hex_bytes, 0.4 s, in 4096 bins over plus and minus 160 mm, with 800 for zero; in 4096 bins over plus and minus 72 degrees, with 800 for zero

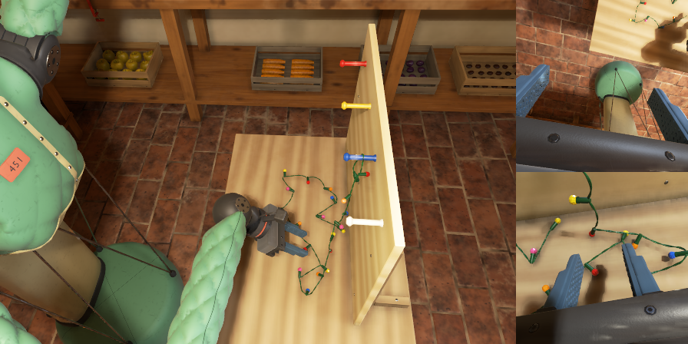R 58 878 424, 76 64 -7, -4 -7 -100, 44. L -8 400 821, 0 100 0, -10 0 -100, 110. Camera 1777, -5 80 59, 100 6 0

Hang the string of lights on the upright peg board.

8E1806A1C7FD80D7FEA9C800800800800800800000
